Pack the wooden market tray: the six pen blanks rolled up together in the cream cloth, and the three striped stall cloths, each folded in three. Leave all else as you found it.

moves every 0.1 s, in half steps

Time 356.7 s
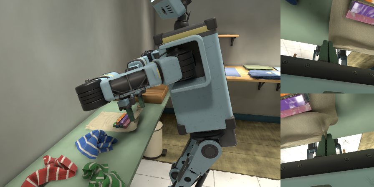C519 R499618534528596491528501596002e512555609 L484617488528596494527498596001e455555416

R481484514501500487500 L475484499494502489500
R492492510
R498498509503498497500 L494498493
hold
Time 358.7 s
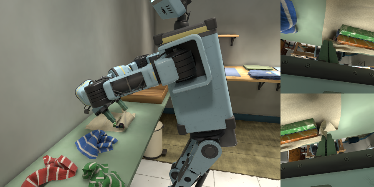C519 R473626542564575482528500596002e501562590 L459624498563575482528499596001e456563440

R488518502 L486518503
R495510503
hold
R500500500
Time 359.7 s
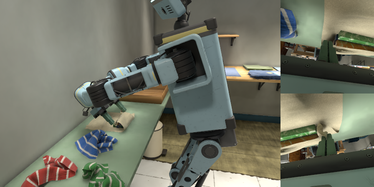C519 R471628543564574482528499596002e500563588 L457626498564575482528499596001e457564443

R494504501 L497506503
R494508501 L495506503
R493508504 L492506502
R493508504 L492508502
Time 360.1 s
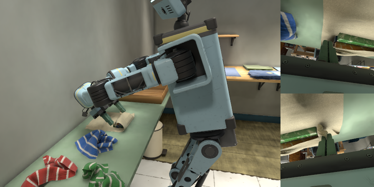C519 R470629543564574482528499596002e499564586 L456628499564575482528499596001e458564445

R493508504 L493510504
R494508501 L493508504
R496506501
L498502500
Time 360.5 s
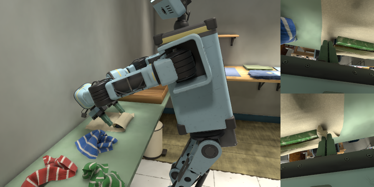C519 R469631543564574482528499596002e499564584 L455629499564575482528499596001e458565447

hold
hold
hold
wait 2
R501500504500500500516 L500500498500500500517
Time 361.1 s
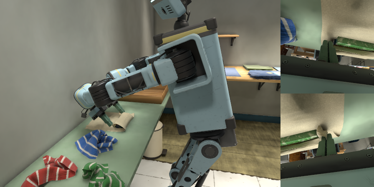C519 R469631543564574482528499596002e499564584 L455629499564575482528499596002e458565447

R499500506 L497500497
R499500506
R501500506 L497498497
R501500506
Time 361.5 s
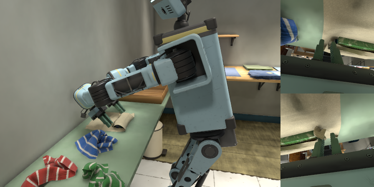C519 R469631545564574482528499596018e499564585 L454629498564575482528499596018e458565446

R501500504 L499500496
hold
R500500502
hold
hold
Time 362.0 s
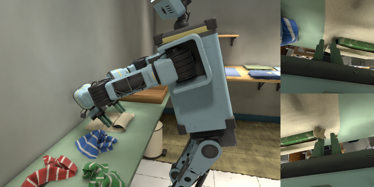C519 R469631545564574482528499596018e499564585 L454629498564575482528499596018e458565446

hold
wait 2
R495498503503500505500 L492498502501500506500
R487494505505500513500 L484494503503500514500e492480490
R479490508505500522500e501474524 L478488505507500521500
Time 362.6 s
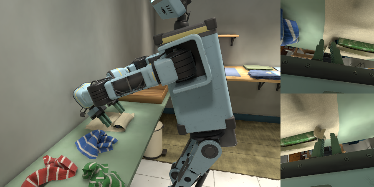C519 R467630546561578484528499596018e500563587 L452629499560578483528500596018e457563445

R474488512505500525500 L475488505507500525500
R474486512508502527500 L473488506508500527500
R473486510508502529500 L473488508508500527500
R475486507508500529500 L475486509510500529500
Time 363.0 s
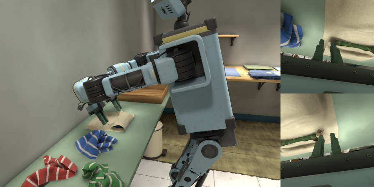C519 R462628548544589488528499596018e501557593 L447626500543589488528500596018e455558439

R475484507508500527500 L475486509510500529500
R475484509508500527500 L473484508508500527500
R475486509508500527500 L475486507508500527500
R483490506507500521500 L481490506507500521500
